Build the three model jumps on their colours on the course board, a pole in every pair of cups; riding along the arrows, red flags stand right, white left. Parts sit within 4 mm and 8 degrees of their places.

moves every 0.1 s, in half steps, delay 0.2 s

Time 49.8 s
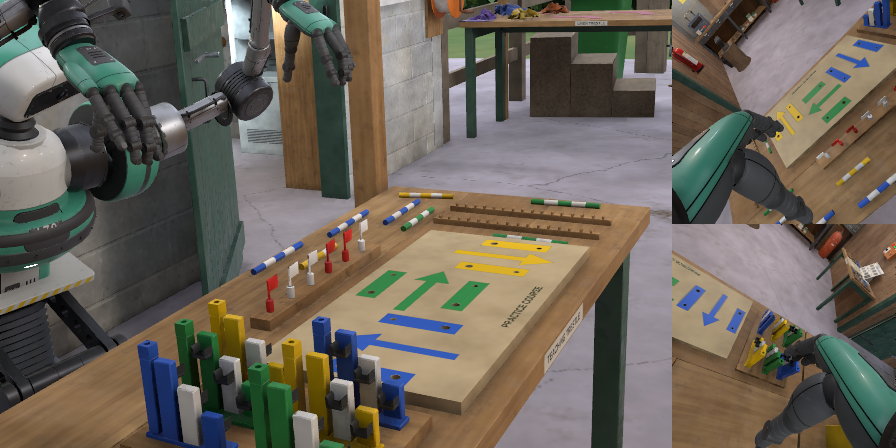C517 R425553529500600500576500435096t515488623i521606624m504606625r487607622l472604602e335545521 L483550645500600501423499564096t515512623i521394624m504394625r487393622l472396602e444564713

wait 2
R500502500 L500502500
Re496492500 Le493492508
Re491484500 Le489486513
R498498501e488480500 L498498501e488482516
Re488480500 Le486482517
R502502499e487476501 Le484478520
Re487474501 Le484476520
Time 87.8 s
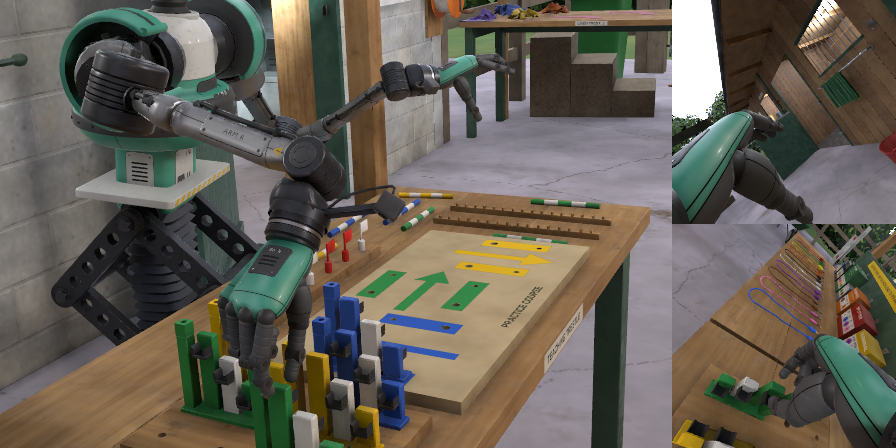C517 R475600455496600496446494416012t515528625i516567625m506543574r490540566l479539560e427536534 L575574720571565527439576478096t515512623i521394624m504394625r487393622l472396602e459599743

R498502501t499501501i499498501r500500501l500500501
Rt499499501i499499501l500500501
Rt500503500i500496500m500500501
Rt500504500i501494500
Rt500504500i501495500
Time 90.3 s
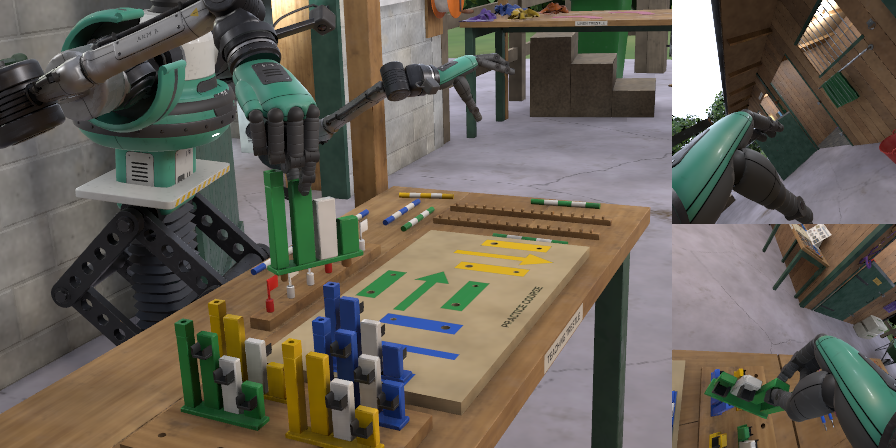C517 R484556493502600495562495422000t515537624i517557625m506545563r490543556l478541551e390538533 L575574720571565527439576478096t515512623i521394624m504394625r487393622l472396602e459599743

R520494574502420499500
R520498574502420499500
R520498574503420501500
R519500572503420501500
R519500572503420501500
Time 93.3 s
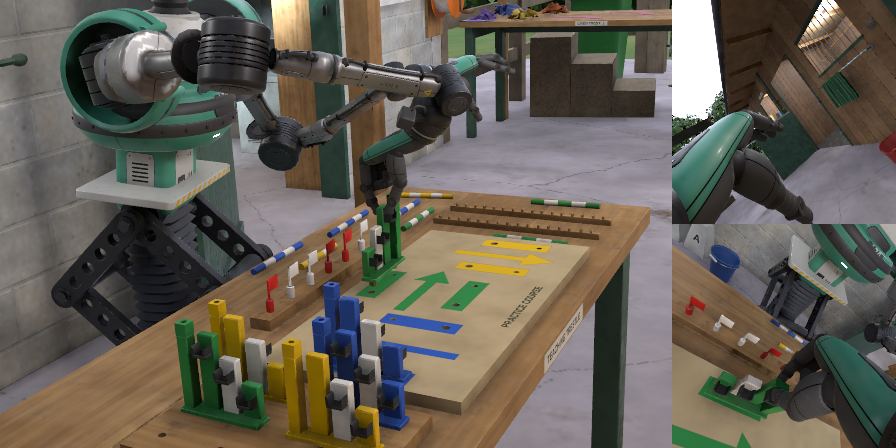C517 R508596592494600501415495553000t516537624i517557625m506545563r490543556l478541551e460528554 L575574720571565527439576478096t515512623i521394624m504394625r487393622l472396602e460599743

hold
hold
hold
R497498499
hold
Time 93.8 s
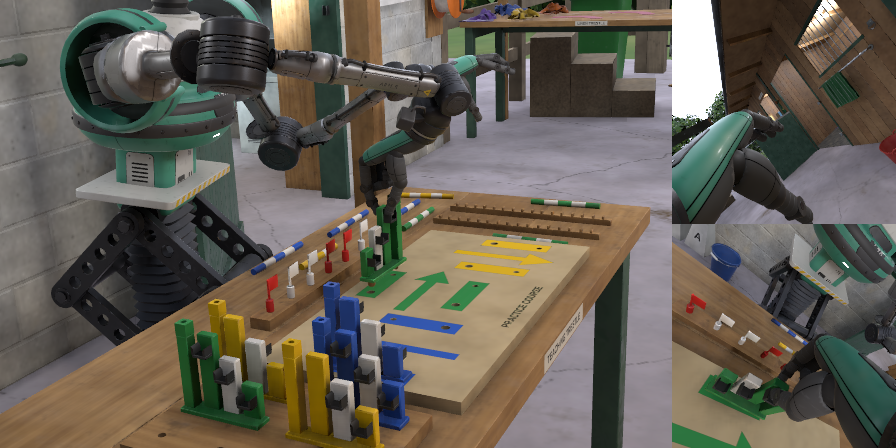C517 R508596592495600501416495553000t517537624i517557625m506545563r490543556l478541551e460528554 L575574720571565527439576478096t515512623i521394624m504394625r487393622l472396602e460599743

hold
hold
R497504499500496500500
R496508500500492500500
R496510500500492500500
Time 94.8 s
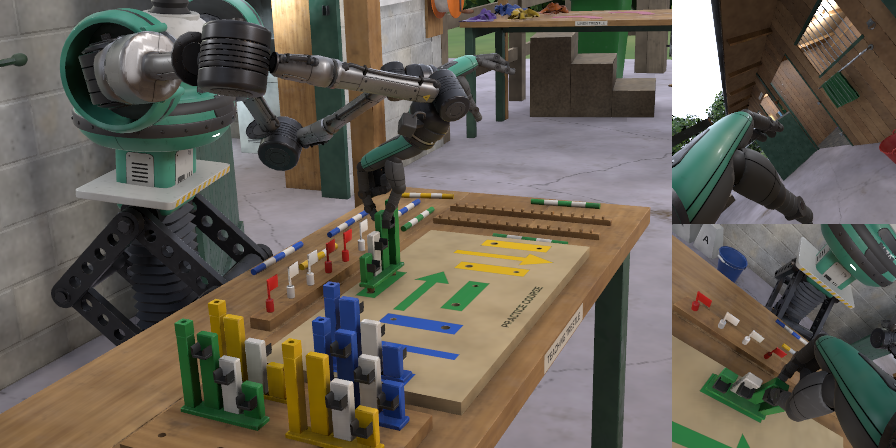C517 R507599592495600501413495549000t517537624i517557625m506545563r490543556l478541551e460530555 L575574720571565527439576478096t515512623i521394624m504394625r487393622l472396602e460599743

R499512498
hold
hold
R500500500
Rt503522491i503480491
Rt501508498i501493498
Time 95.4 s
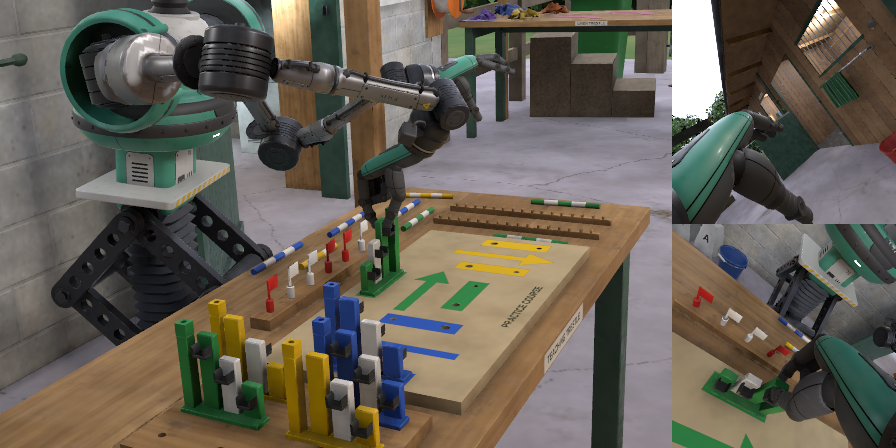C517 R507602591495600501413495550000t517537624i517557625m506545563r490543556l478541551e461531555 L575574720571565527439576478096t515512623i521394624m504394625r487393622l472396602e460599743

R500500500t500499500i500501500
Rt500499500i500501500
R500498500t500498500i500501500
Rt500498500i500501500
R500494500i500502500
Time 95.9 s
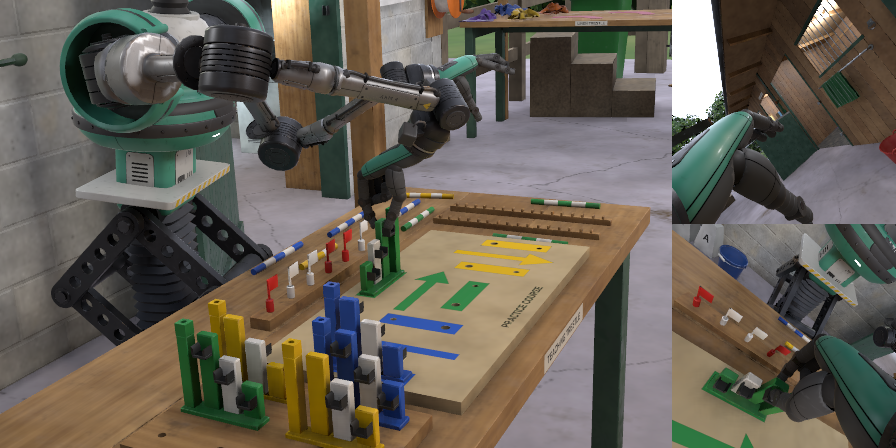C517 R507602591495600501413495549003t516535624i517560625m506545563r490543556l478541551e461531555 L575574720571565527439576478096t515512623i521394624m504394625r487393622l472396602e460599743

R500480500t500493500i500507500m500498503r500500503l500499503
R497464499t499493500i499507500m500499503r500499504e494480497
R495452496500502500500i499504500m500499507r500498507l501498506e490474494
R492446486500506500500i499501500m500499507l501499504e481476486
R477454458504514498500m500500506r500501503l500500502e456480462
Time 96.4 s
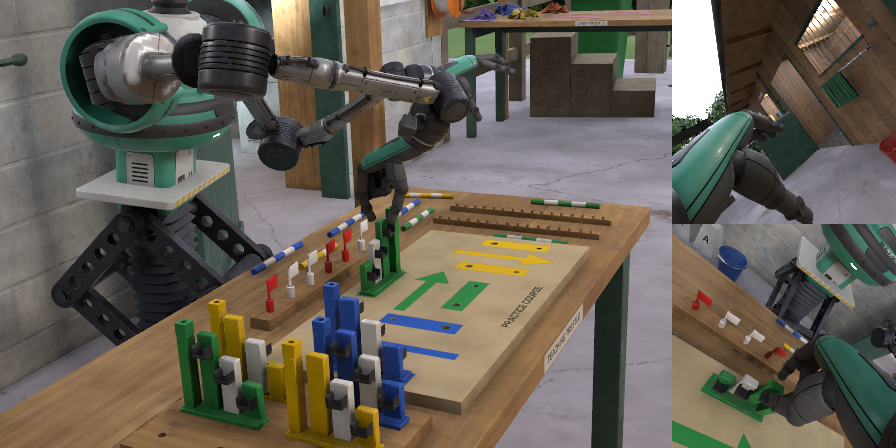C517 R507595591495600501414495550013t516527624i516567625m506544567r490541560l478540555e459527554 L575574720571565527439576478096t515512623i521394624m504394625r487393622l472396602e459599743

R460468426505524497500m500500504r500500502l500500502e429488441
R449482407507532496500r500500502e408500432
R447492399506538494500r500499502e396506436
R445500400506542494500l501500501
R446498402508544493500r500499501
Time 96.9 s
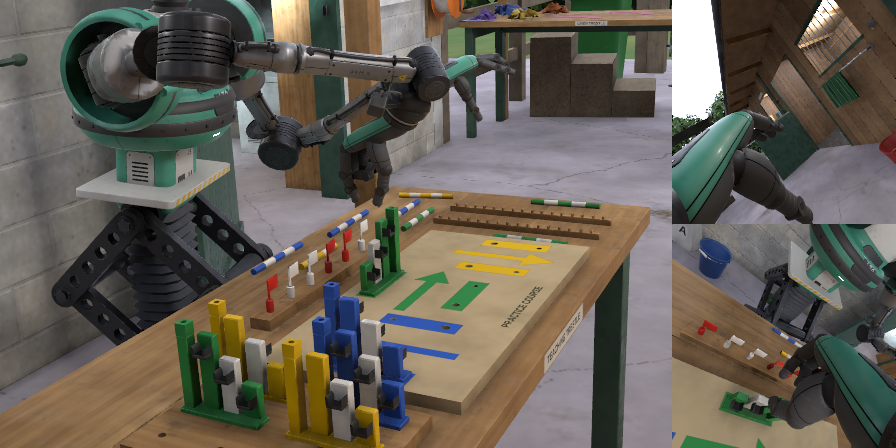C517 R498588576498600506425495566014t515527624i516567625m506543573r490541565l478539558e440525540 L575574720571565527439576478096t515512623i521394624m504394625r487393622l472396602e459598743

R444500403507546492500l500500501
R443498401506548490500
R443500401506550490500
R443500401506552490500
R443500404503552489500
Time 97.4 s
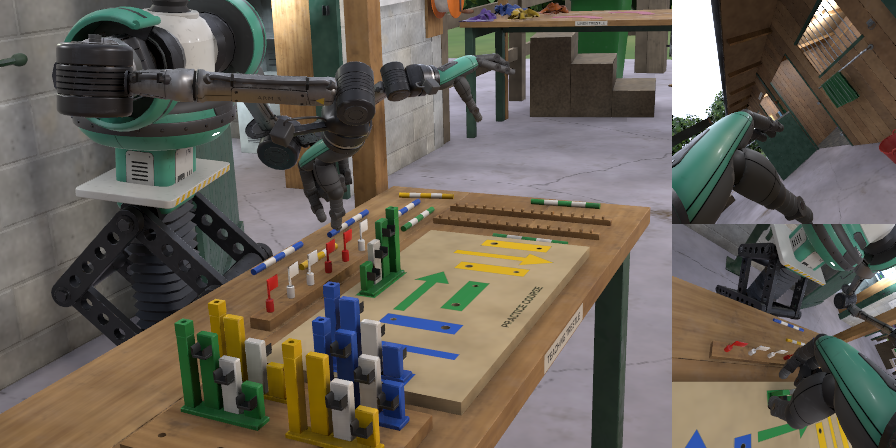C517 R483588548512599511463495593014t515526624i516567625m506543574r490540566l478539559e409533531 L575574720571565527439576478096t515512623i521394624m504394625r487393622l472396602e459598743

R443500404501550490500
R443498404500550488500e420534517
R443500406500548488500e427540522
R443500406499546489500e438534520
R444498407499546489500
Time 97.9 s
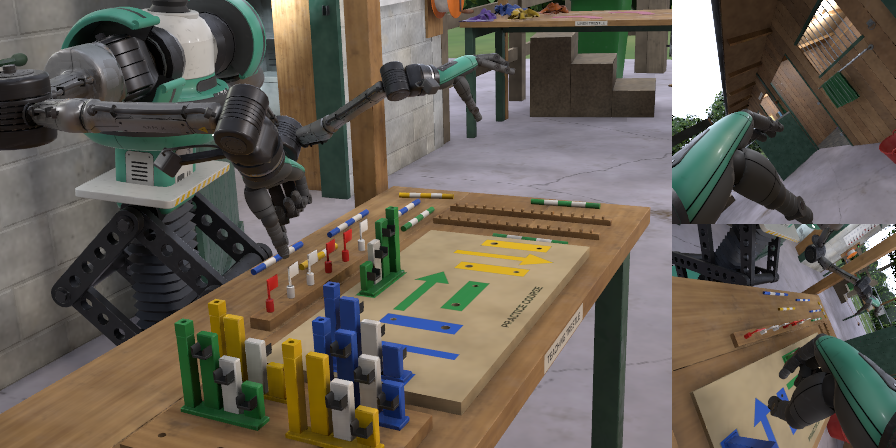C517 R469588525525597505504494600014t515526624i516567625m506543574r490540566l478539559e386542535 L575574720571565527439576478096t515512623i521394624m504394625r487393622l472396602e459599743

R443502406498542492500
R447502408496538493500
R451506415496534493500
R458514427497526495500
R470522450498518496500
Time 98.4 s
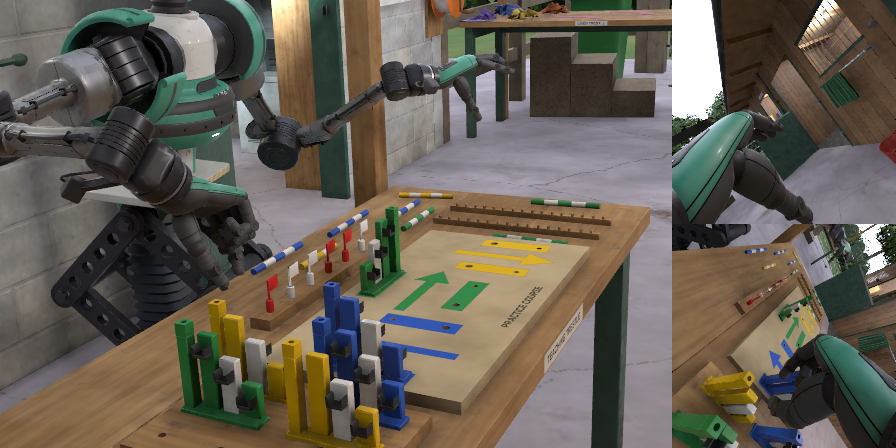C517 R454589498533594491543493590014t515526624i516567625m506543574r490540566l478539559e376546539 L575574720571565527439576478096t515512623i521394624m504394625r487393622l472396602e459599743

R485524472497510499500
R493516488e499510503
hold
hold
hold
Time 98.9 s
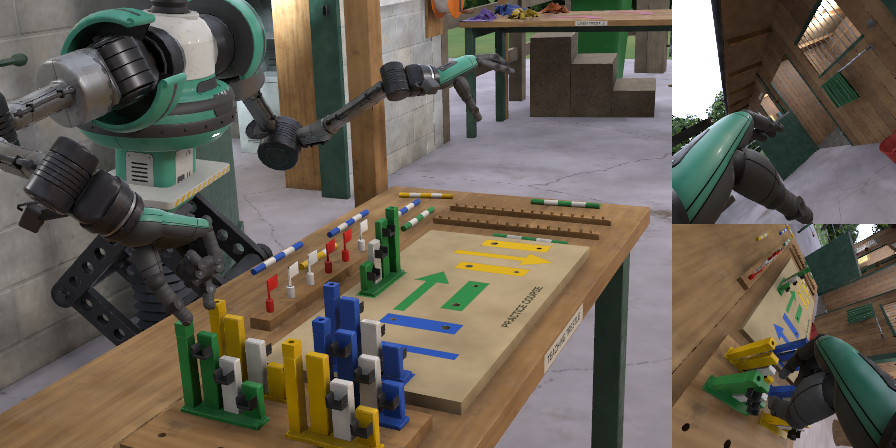C517 R450593490533593487551494586014t515526624i516567625m506543574r490540566l478539559e376547539 L575574720571565527439576478096t515512623i521394624m504394625r487393622l472396602e459599743

hold
R507506505
R511514508501500497500
R508524507
R503528501
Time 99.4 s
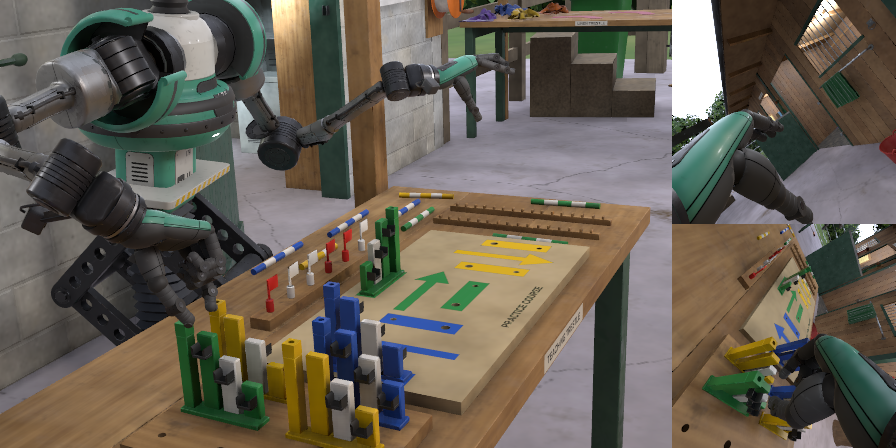C517 R451595491534593487551493586014t515526624i516567625m506543574r490540566l478539559e376547539 L575574720571565527439576478096t515512623i521394624m504394625r487393622l472396602e459599743

R500528500
R500524500t500502500i500498500
R500520500t500503499i500496499
R500514500t500511498i501489497m500501498r500500498l501500498
Rt500503500i500497500m500501501r499500500l501500500
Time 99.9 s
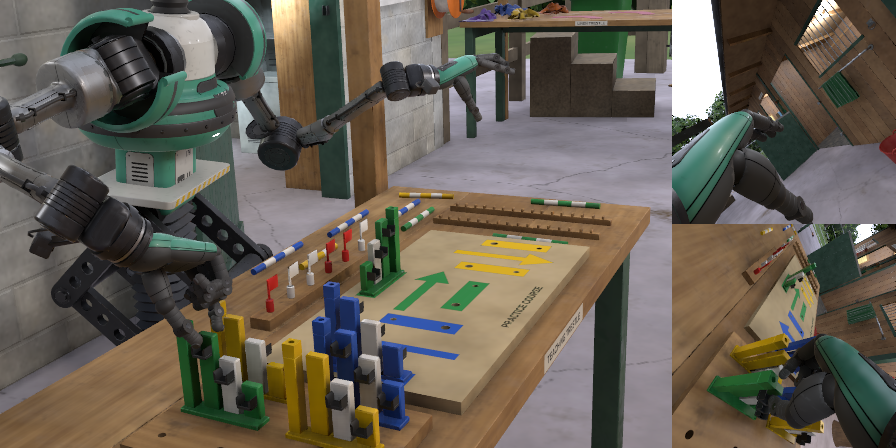C517 R451602491534593488551493586010t515529623i516564625m506543573r490540566l478539559e376548539 L575574720571565527439576478096t515512623i521394624m504394625r487393622l472396602e459599743

Ri499500501m500500501r500500501
Rt499499502i499501502r500500501l500500501
R500500500t500501501i500497501
Rt500503500i501495500
Rt500505500i501493500
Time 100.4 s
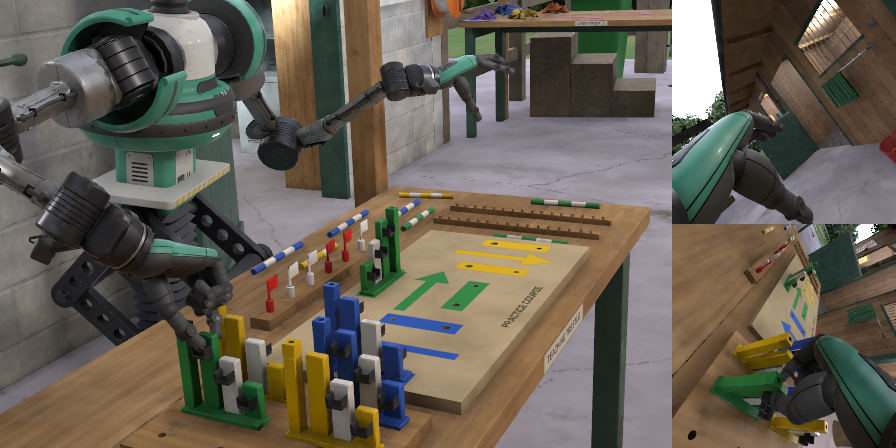C517 R451602491534593487551493586004t515533624i516560626m506543574r490540566l479539559e376548539 L575574720571565527439576478096t515512623i521394624m504394625r487393622l472396602e459599743

hold
Rt500505498i501493497
Rt501516494i503482492m500500498r500500498l500500498
Rt503526488i505473486m500500497r500500497
Rt501518493i503482492m500500497r500500497l501500497
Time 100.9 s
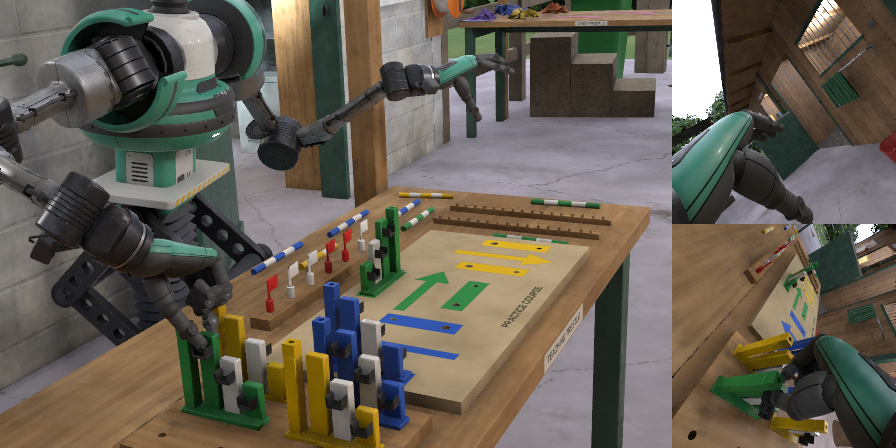C517 R451602491534593487551493586000t515535624i516557625m506543574r490540566l479539559e376548539 L575574720571565527439576478096t515512623i521394624m504394625r487393622l472396602e459599743

R500496500t501513496i502487495m500500497r500500497
R500480500m500500497r500500497l501501498
R501460502m500500497r500500497l501501498
R502436504500502500500m500500497r500500497l500500498
R504414507500506500500m500500497r500500497l500500498
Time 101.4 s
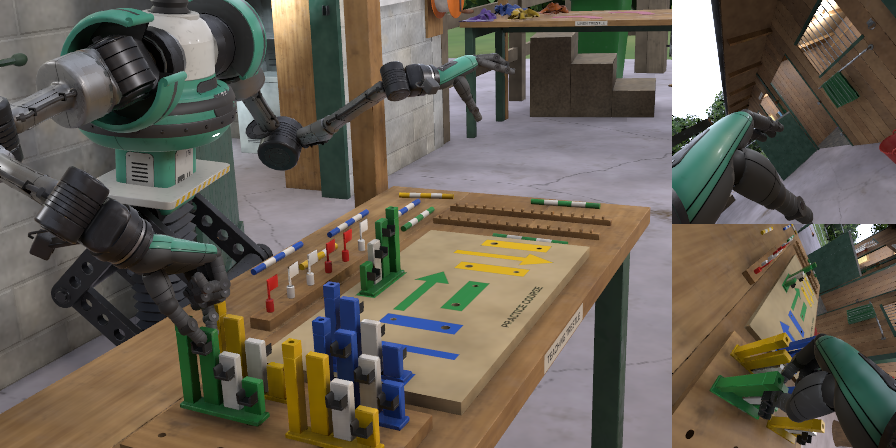C517 R451597492534593487551493586000t515535624i516556625m506544568r490540560l479540555e376547539 L575574720571565527439576478096t515512623i521394624m504394625r487393622l472396602e459599743

R509400513500508500500t502517494i503484494m500500497l500500498
R518394520500510500500t502520492i504481492m500500497r500501498l500501498
R530396529500514500500t502523491i504478490
R541400537500518500500t503525490i501475488m500501498l500501499e505498497
R551410547500522500500t506526488i498473485r499501499l500501499e507498496
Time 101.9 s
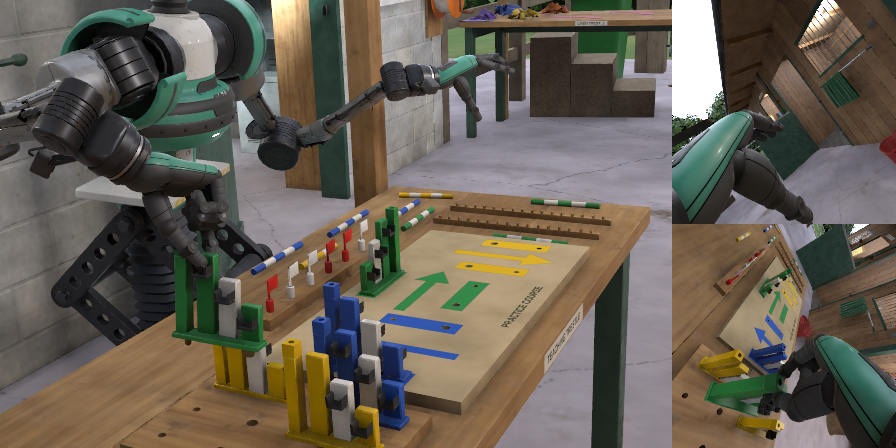C517 R455573495533593484558494581000t513537623i523556626m507544564r490540557l479541552e374545540 L575574720571565527439576478096t515512623i521394624m504394625r487393622l472396602e459599743

R559420557500526500500t509527488i503471485e507496496
R567434564501530497500t510528487r500501499
R573446570501534497500r500502499
R577458574500538500500
R581466576500540500500
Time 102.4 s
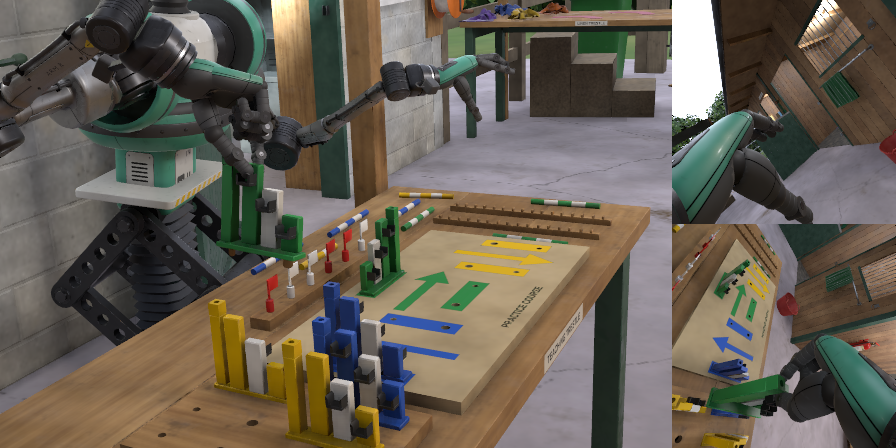C517 R472554510527593475577495564000t512537623i517556625m507545563r490542556l478542551e376544538 L575574720571565527439576478096t515512623i521394624m504394625r487393622l472396602e459599743

R584474577501542497500
R585482579501542497500
R585490579501544497500
R586494581499546498500t509528487i505472485
R586500581500546500500
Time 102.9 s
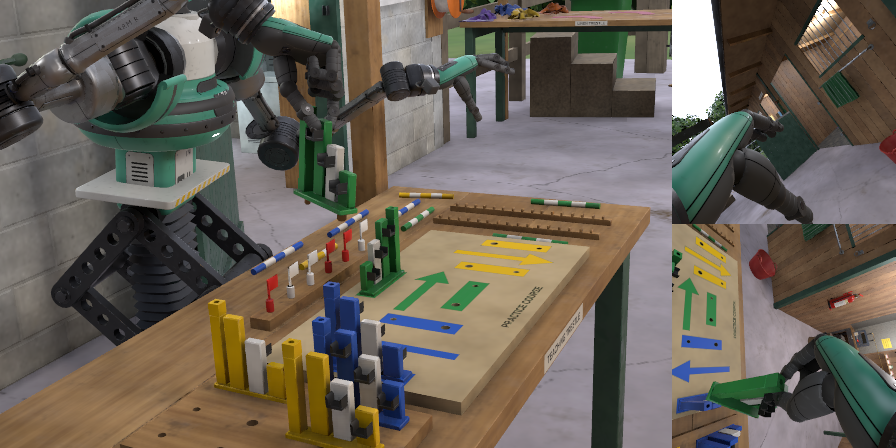C517 R493548529515593466595496530000t513537624i517556625m507545563r490543556l478542551e387537534 L574574720571565527439576478096t515512623i521394624m504394625r487393622l472396602e459599743

R586506581502544499500e611460494
R585512579501544497500e616456503
R584518577499544498500e627458515
R583528576500540500500e629464527
R580538575500538500500e627472540
